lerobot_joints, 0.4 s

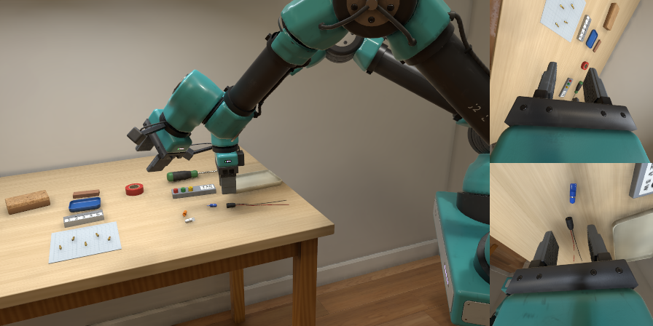R joints -9 57 74 156 -55 -2, 700 -39 67, -1 -1 -100, 45 -89 0, 50. L joints -3 36 103 -92 12 146, 780 207 229, 67 -10 -74, 64 -42 64, 46. Camera 299 997 535, 30 -89 -34, -95 -31 -3
{"right_j1.pos": -9.3, "right_j2.pos": 57.0, "right_j3.pos": 74.1, "right_j4.pos": 155.5, "right_j5.pos": -55.4, "right_j6.pos": -2.3, "right_grip.pos": 54, "left_j1.pos": -3.4, "left_j2.pos": 35.6, "left_j3.pos": 102.6, "left_j4.pos": -92.1, "left_j5.pos": 11.6, "left_j6.pos": 146.2, "left_grip.pos": 49}

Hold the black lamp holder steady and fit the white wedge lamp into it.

{"right_j1.pos": -9.3, "right_j2.pos": 57.0, "right_j3.pos": 74.2, "right_j4.pos": 155.4, "right_j5.pos": -55.3, "right_j6.pos": -2.2, "right_grip.pos": 54, "left_j1.pos": -2.5, "left_j2.pos": 37.3, "left_j3.pos": 100.8, "left_j4.pos": -97.7, "left_j5.pos": 10.1, "left_j6.pos": 144.7, "left_grip.pos": 49}
